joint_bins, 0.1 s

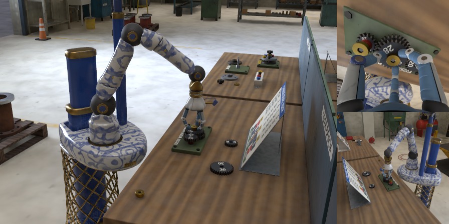R joints -61 18 -2 111 1 52 118, 268 357 934, 0 0 -100, 51 -86 0, 37, tips 0 -26 146, 25 8 146, -19 19 146. Torso joints 489. Base. Camera 1531 -663 1648, -77 53 -37, 56 83 1

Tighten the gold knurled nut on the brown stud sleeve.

128 127 128 127 128 130 126 75 128 128 128 128 128 128 127 127 128 128 128 128 128
